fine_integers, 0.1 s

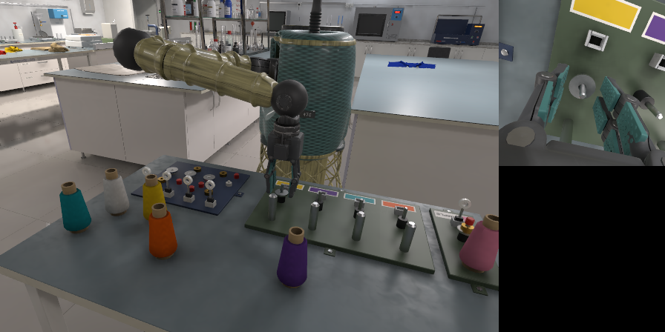R 640 -69 61, 0 0 -100, 21 98 0, 46. Camera 1363 -63 455, -90 -12 -43, -14 99 3
64007,-6903,6052,3277,31224,25,4568

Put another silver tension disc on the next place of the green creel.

63969,-7068,9129,3271,31209,9,4565
